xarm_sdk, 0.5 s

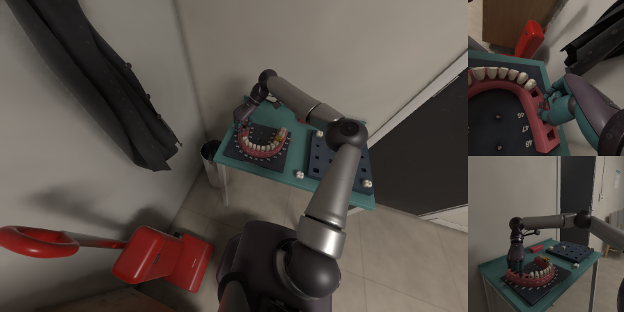R 516 313 863, 1 1 -100, -78 63 0, 11, tips 15 28 124, 15 66 126, 6 44 74, -10 40 66, -21 39 60. Base. Camera 10 179 1416, 52 19 -83, 34 -94 0
arm.set_servo_cartesian([516.2, 313.4, 862.9, -179.7, 0.9, -128.8])
arm.set_gripper_position(101)
arm.move_thumb(15.4, 28.3, 124.4)
arm.move_index(15.1, 65.5, 125.5)
arm.move_middle(6.2, 43.9, 74.2)
arm.move_ring(-9.8, 40.4, 66.4)
arm.move_little(-21.1, 38.9, 59.5)
base.move(0.0, 0.0, 0.0)

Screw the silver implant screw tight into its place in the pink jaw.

arm.set_servo_cartesian([515.2, 311.5, 862.5, -180.2, 0.2, -112.2])
arm.set_gripper_position(26)
arm.move_thumb(14.3, 31.1, 124.5)
arm.move_index(15.9, 56.1, 125.7)
arm.move_middle(6.1, 43.9, 74.3)
arm.move_ring(-9.9, 40.4, 66.4)
arm.move_little(-20.9, 38.9, 59.6)
base.move(0.1, 0.0, 0.0)
